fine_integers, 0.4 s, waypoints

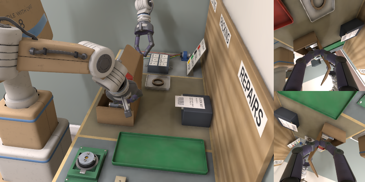R 467 -100 979, 9 64 -77, -92 -23 -30, 0, tips 0 -8 145, 0 5 146. L 469 262 980, 8 -64 -76, 92 -25 30, 0, tips 0 9 146, 0 -4 147. Base. Camera 585 -768 1463, -11 83 -55, 99 14 1
46733,-10001,97876,-20382,14277,4131,0,0,-812,14482,0,544,14587,46886,26231,97984,20486,14114,-4237,0,0,861,14567,0,-449,14658,0,0,0

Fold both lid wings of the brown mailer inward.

46177,-8968,97868,-20370,14267,4135,0,0,-479,14374,0,1,14391,46308,25179,97944,20486,14126,-4230,0,0,549,14419,0,186,14341,-6,4,-1
